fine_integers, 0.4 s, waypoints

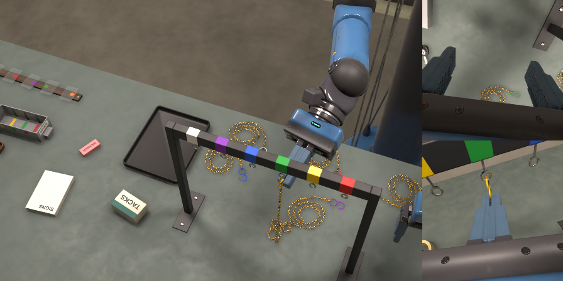R 542 -256 244, 90 -29 -31, -31 -95 1, 1. L 535 11 131, 2 -1 -100, -1 -100 1, 94. Camera 1057 -167 1098, -53 -24 -81, -31 95 -7
54192,-25647,24444,23703,-3674,17230,103,53494,1147,13143,31294,-186,383,9400

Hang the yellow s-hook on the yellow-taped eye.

53943,-25508,25122,25750,-4171,14524,0,53507,1131,13136,31293,-186,386,9400
